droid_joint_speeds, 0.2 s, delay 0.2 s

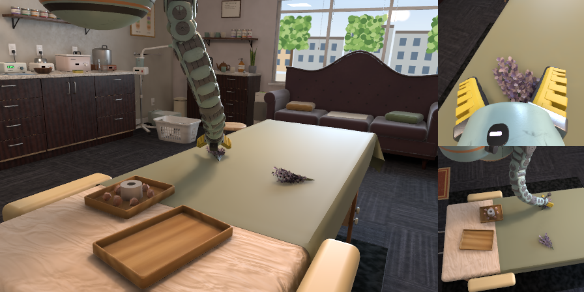R joints -77 -7 13 14 -17 6 -137, 417 197 44, 21 77 -61, 96 -27 -1, 82. Torso joints 719. Camera 70 -1108 405, 26 93 -26, 96 -26 4

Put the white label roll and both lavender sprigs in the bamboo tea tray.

[0.03, 0.05, -0.03, -0.07, -0.04, 0.05, -0.09, 0.15, 0.000]
